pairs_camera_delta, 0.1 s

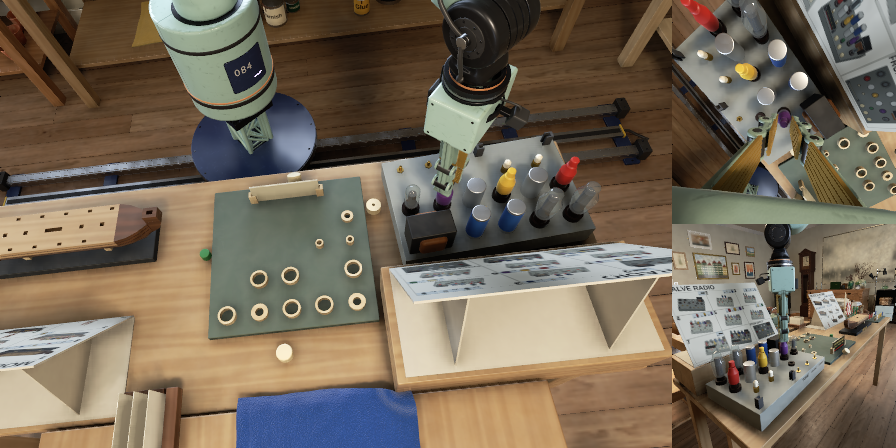R 211 -86 843, 7 47 88, -59 73 -34, 26. Base. Camera 880, -8 -47 -88

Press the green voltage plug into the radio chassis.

position x=+0 y=-3 z=-5 rotation rx=+0.1 ry=+0.1 rz=+0.0 | base forward=+0 left=+0 turn_left=+0.0
